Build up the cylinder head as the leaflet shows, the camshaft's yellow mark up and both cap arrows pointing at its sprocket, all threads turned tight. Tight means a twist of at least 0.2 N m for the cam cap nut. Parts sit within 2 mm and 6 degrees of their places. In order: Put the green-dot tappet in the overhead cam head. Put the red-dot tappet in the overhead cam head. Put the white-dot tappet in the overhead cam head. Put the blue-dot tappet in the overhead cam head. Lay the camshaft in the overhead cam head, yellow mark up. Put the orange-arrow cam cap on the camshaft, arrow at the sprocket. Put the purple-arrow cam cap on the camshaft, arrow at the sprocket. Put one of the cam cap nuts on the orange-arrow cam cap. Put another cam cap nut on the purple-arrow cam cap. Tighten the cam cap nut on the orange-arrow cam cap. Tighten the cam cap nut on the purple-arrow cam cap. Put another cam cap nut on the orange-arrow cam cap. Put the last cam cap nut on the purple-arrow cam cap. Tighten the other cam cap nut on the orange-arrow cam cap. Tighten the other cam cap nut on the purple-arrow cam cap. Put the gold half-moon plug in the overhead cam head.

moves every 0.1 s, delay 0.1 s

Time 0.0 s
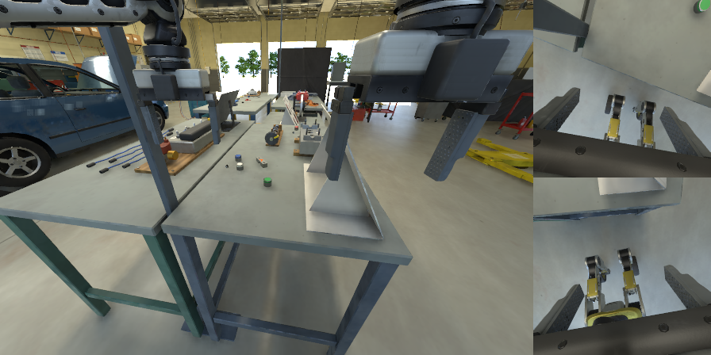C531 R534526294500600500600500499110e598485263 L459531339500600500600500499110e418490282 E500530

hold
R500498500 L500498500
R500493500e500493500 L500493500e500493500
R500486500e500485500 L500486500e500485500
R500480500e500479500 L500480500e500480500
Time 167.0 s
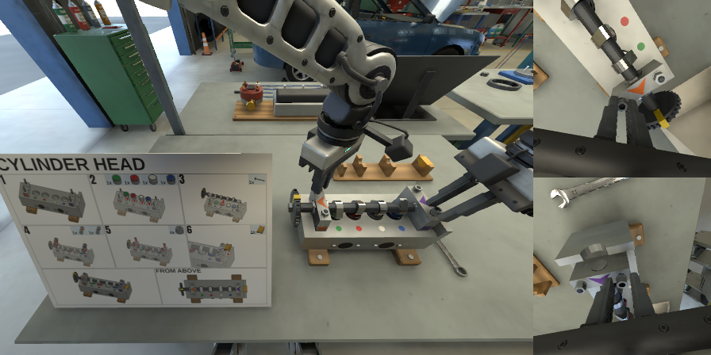C547 R580572295478597500500500400022e630528235 L528572309500600500423500436012e466487289 E500547

R501499500500497481500
R501500500501481489500
R500500500501464496500
R500501500500455500500
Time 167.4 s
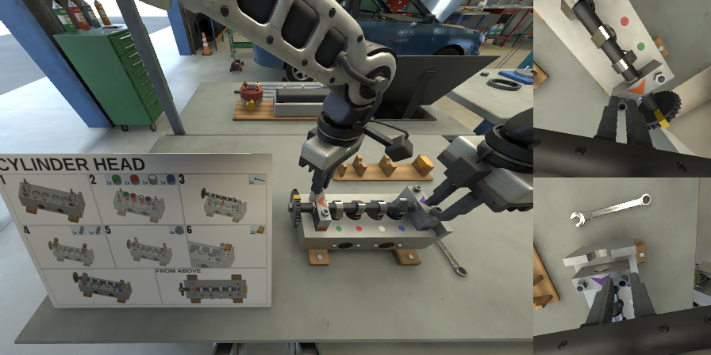C547 R581572295500600500511500401022e629528242 L528572309500600500423500436012e466486289 E500547

R500501500499453500500
R500501500500453500500
R500501500500457500478
R500500499500473500500
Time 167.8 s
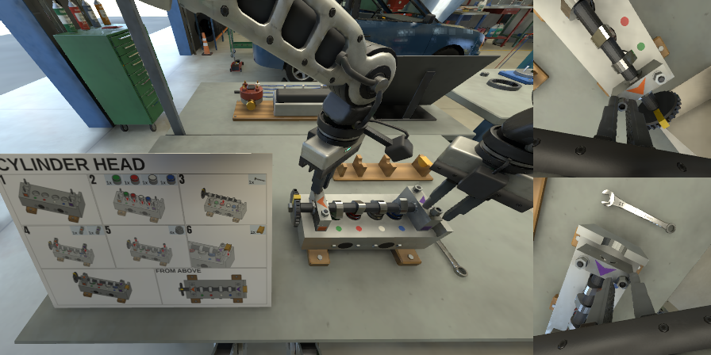C547 R581572295500600500571500429022e629528242 L528572309500600500423500436012e466487289 E500547

R500500500500490500500
R500500500500498500500
hold
hold
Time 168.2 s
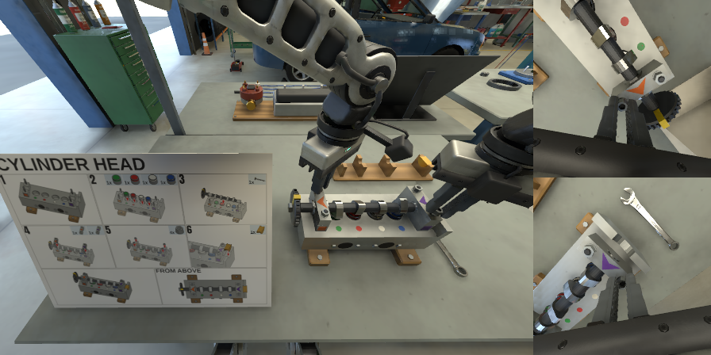C547 R581572295500600500586500448013e629528242 L528572309500600500423500436012e466487289 E500547

R500500500500524500500 L500500500500523500500
R500500500500548500500 L500500500500546500500
R500500500500558500500 L500500500500555500500
R499500500500558500500 L500500500500556500500
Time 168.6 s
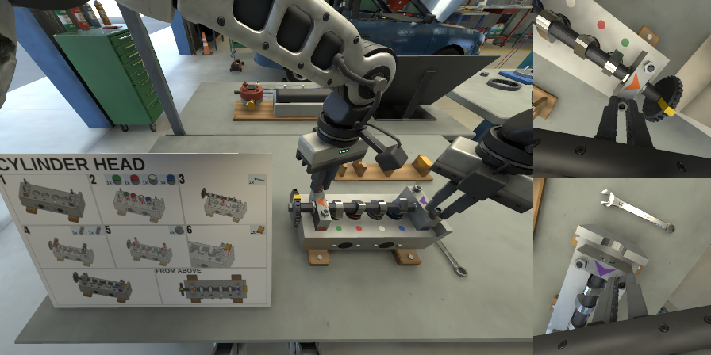C547 R581572295500600500555500417012e629529242 L528572309500600500404500474012e464489292 E500547

R499500500500558500500 L500500500500556500500
R499500500500558500500 L500500500500556500500
R499500500500558500500 L500500500500556500500
R499500500500558500500 L500500500500556500500
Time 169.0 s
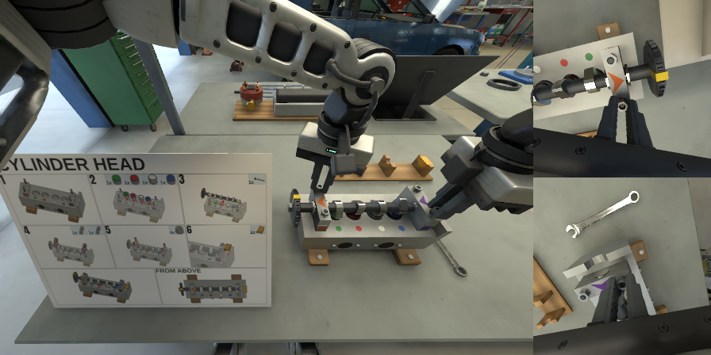C547 R581572295500600500473500404012e629529243 L528572309500600500415500553012e461495296 E500547

R499500500501558500500 L500500500500556500500e496511506
R499500500501558500500 L499500500500556500500
R499500501500558500500 L499500500500556500500
R500500501500559500500 L499500500500556500500
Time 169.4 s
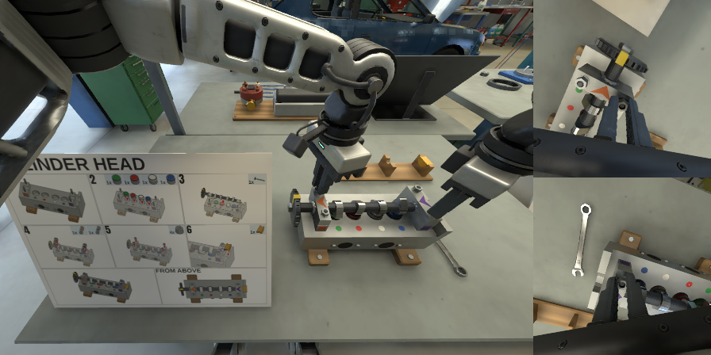C547 R581572294500600500410500457012e629529242 L528572309500600500481500598012e458500299 E500547

R500500501500559500500 L499500500500556501500
R500500501501558500500 L499500500500556501500
R500500501501558500500 L499500500500555500500e499508503
R500500501500558500500e500498499 L499500500500555500500
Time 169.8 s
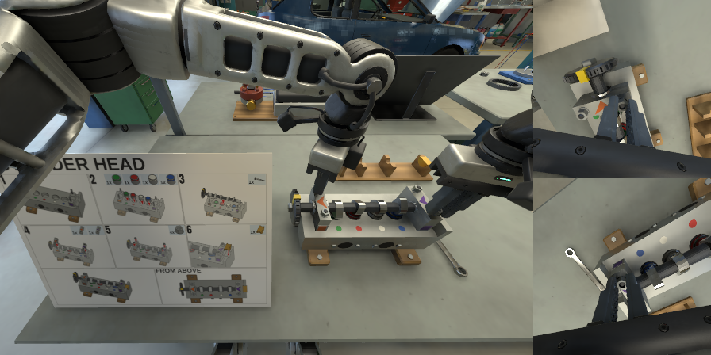C547 R580572294500600500413500550012e629529243 L528572309500600500567500574012e457506302 E500547

R500500501500559500500 L499500500500556500500
R500500501500559499500 L499500500500556501500
R500500501500558499500 L500500500500556501500
R500500500500558500500 L500500500500556500500
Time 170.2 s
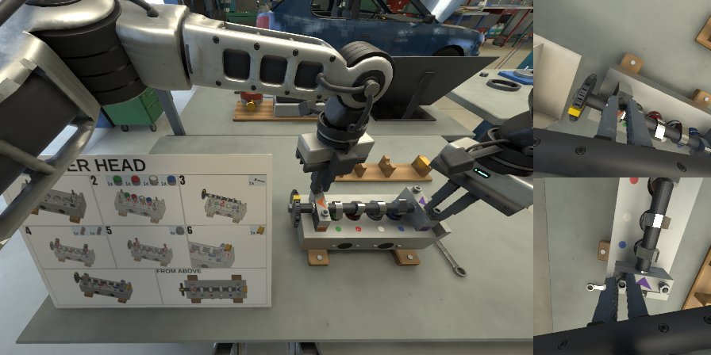C547 R580573295500600500471500596012e629529243 L528573309500600500599500512012e456510303 E500547

R500500500500558500500 L500500500500556500500
R500500500500555500500 L500500500500556500500
R500500500500535500500 L500500500500556500500
R500500500500513500500 L500500500500552500500
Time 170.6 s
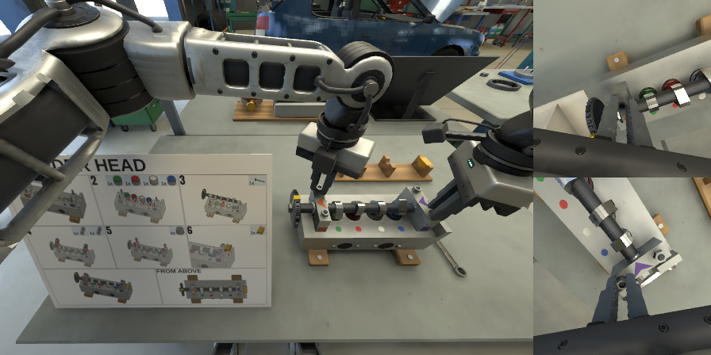C547 R580573295500600500548500588012e629529242 L528573309500600500576500435012e456514304 E500547

L500500500500533500500
L500500500500513500500
hold
hold
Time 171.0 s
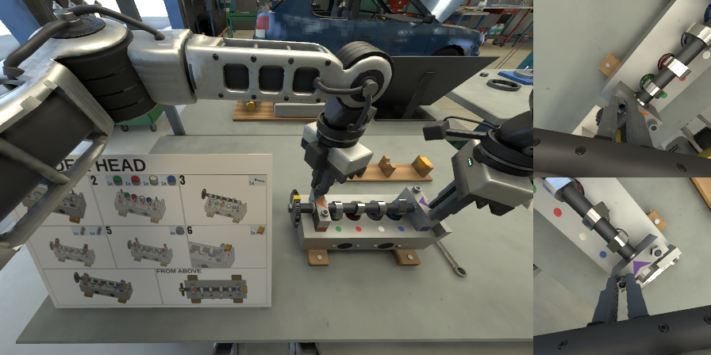C547 R580573295500600500552500585012e629529242 L528573309500600500544500410012e456516305 E500547

R500500500500500500510 L500500500500500500510
hold
hold
hold
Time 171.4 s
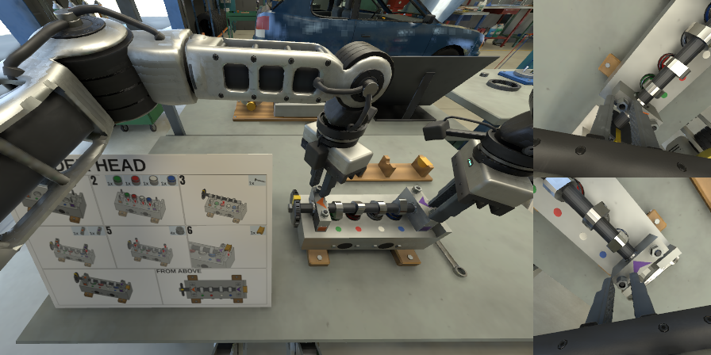C547 R580573295500600500552500585022e629529242 L528573309500600500544500410022e456516305 E500547

R500500500500496500500 L500500500500496500500
R500500500500476500500 L500500500500475500500
R500500500500454500500 L500500500500454500500
R500500500500443500500 L500500500500443500500
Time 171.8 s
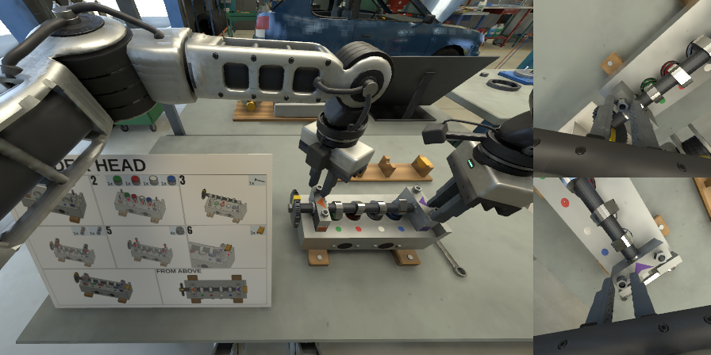C547 R580573295500600500530500595022e629530242 L528573309500600500565500424022e456515304 E500547

R500500500500441500500 L500500500500441500500
R500500500500440500500 L500500500500441500500
R500500500500440500500 L500500500500441500500e502489497
R500500500500441500500 L500500500500440500500
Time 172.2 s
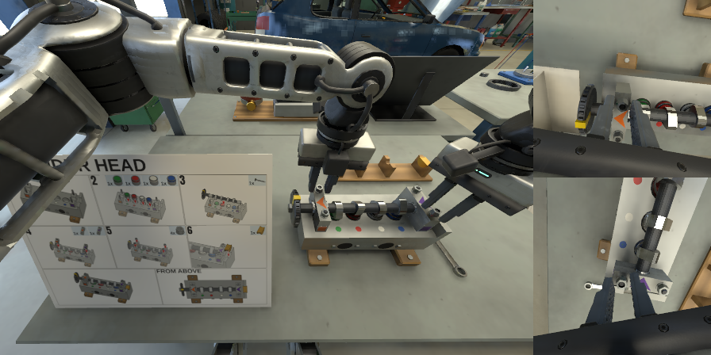C547 R580573295500600500447500585022e629530243 L528573309500600500600500499022e456513304 E500547

R500500500500441500500 L500500500500440500500
R500500500500441500500 L500500500500441500500
R500500500500440500500 L500500500500441500500
R500500500500440500500 L500500500500441500500
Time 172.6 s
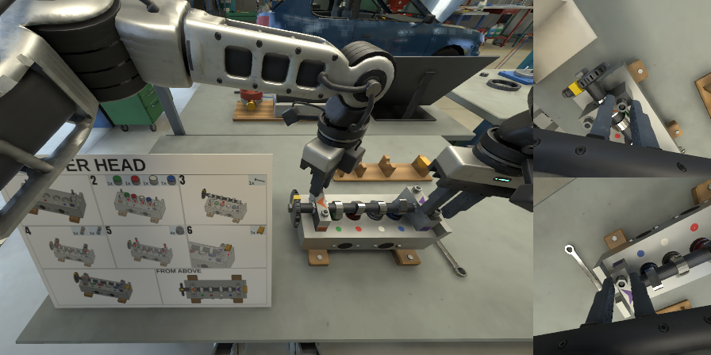C547 R581573295500600499400500503022e629530243 L528573309499600500556500583022e457508302 E500547

R500500500500441500500 L500500500500441500500
R500500500500441500500 L500500500500440499500e502486495
R500500500500441501500 L500500500500440500500
R500500500500441501500 L500499500500441500500
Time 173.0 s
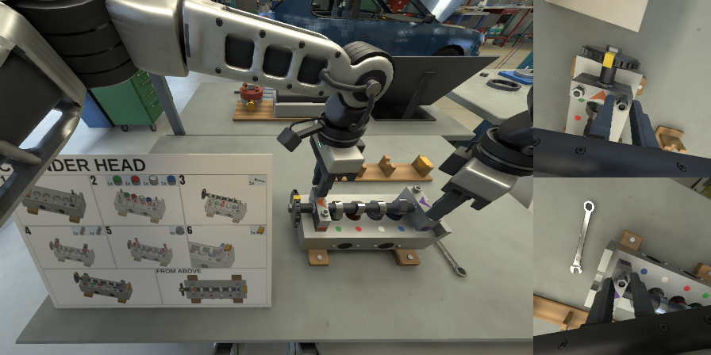C547 R580573295500600500433500425022e629530243 L528573309500600500472500596022e458503300 E500547

R501500500500441500500 L500500500500441500500
R500500500500440500500 L500500500500441500500
R500500500500440500500 L500500500500441500500
R500500500500441500500 L500500500500441500500
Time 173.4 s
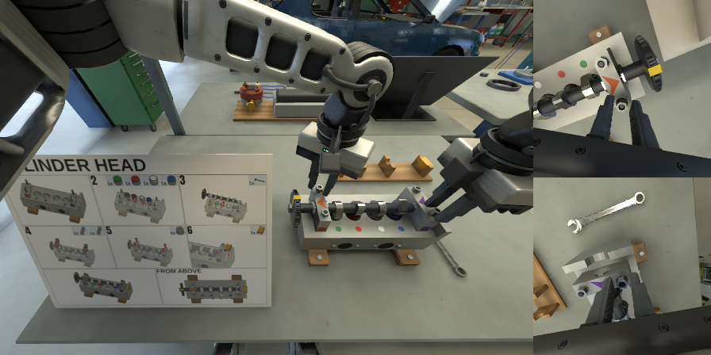C547 R581573295500600500504500400022e629530243 L528573309500600500414500551022e459499299 E500547

R500500500500441500500e501497498 L500500500500441500500
R500500500500440500500 L500500500500441500500
R500500500500440500500 L500500500500441500500
R500500500500441500500 L500500500500440500500e510485486
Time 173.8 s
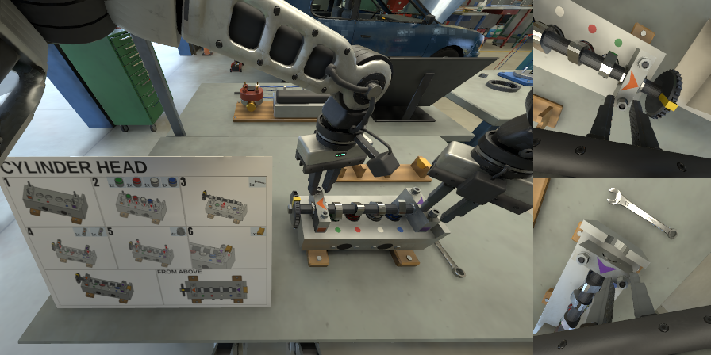C547 R581574295500600500579500439022e629531243 L528574309500600500406500467022e462494296 E500547

R500500500500445500478e501500500 L500499500500444500478
R500500500500465500500 L500499500500465500500
R500500500500487500500 L500500500500487500500
L500500500
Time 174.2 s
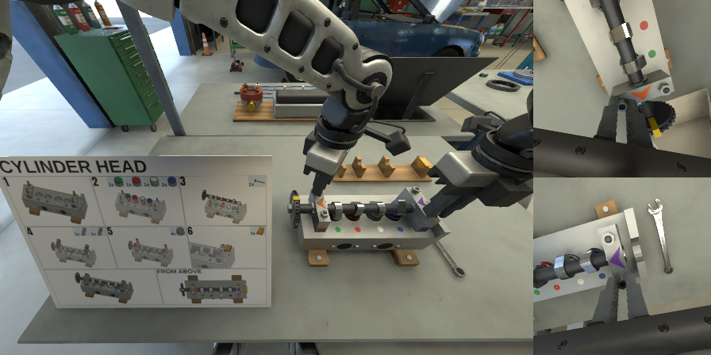C547 R581574295500600500600500498013e629531242 L528574309501600500445500416012e465488291 E500547

R500500500500504500500 L500500500500504500500
R500500500500524500500 L500500500500524500500
R500500500500546500500 L500500500500545500500
R500500500500557500500 L500500500500555500500
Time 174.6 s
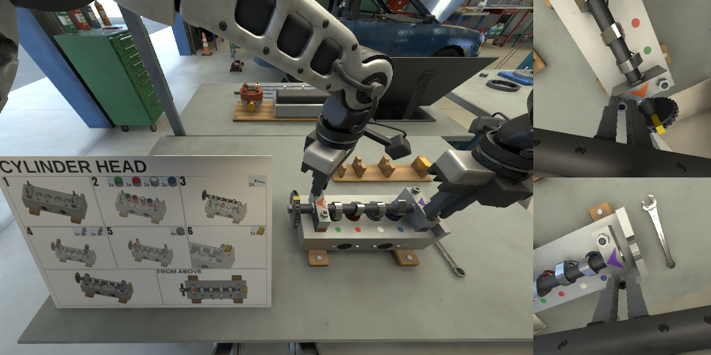C547 R581574295500600500594500465012e629531242 L528574309500600500421500439012e464490293 E500547

R500500500500559500500 L500500500500557500500
R500500500500559500500 L500500500500558500500
R500500500500560500500 L500500500500558500500
R500500500500560500500 L500500500500557500500
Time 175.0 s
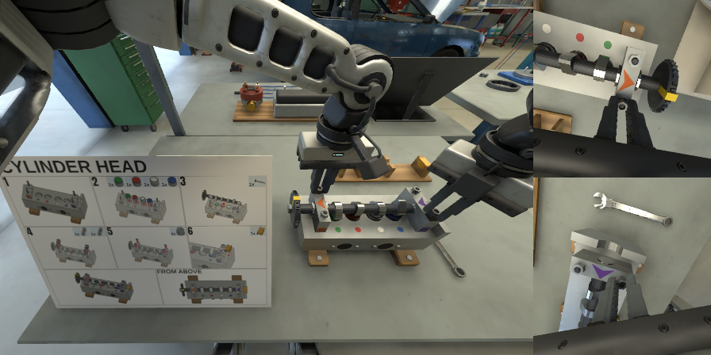C547 R581574295500600500543500410012e629531242 L528574309500600500400500509012e461495296 E500547

R500500500500559500500 L500500500500557500500
R500500500500559500500 L500500500500557500500
R500500500500559500500 L500500500500557500500
R500500500500559500500 L500500500500557500500
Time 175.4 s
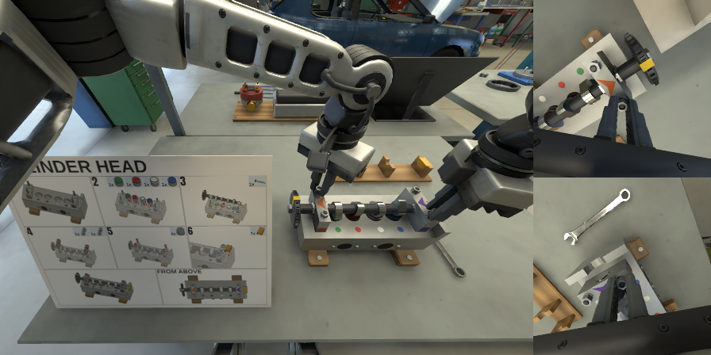C547 R581574295500600500459500409012e629531243 L528574309500600500440500580012e459501300 E500547

R500500500500559500500 L500500500500558500500
R500500500500560500500 L500500500500558500500
R500500500500560500500 L500500500500557500500e498508502
R500500500500559500500e500496499 L500500500500557500500e498503500
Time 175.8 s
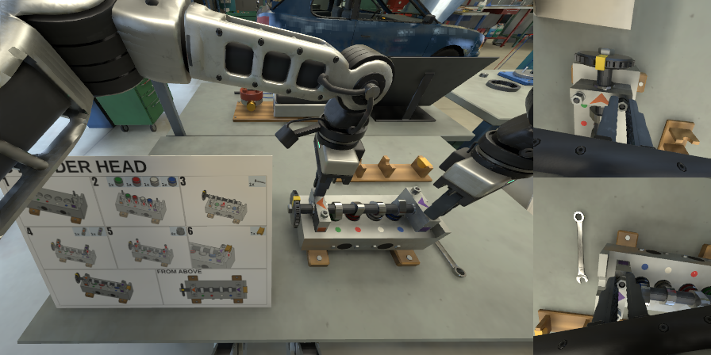C547 R581574295500600500401500484012e629531243 L528574309500600500530500595012e457507302 E500547

R500500500500559500500 L500500500500557500500
R500500500500561500500 L500500500500558500500
R500500500500561500500 L500500500500558500500
R500500500500559500500 L500500500500557500500
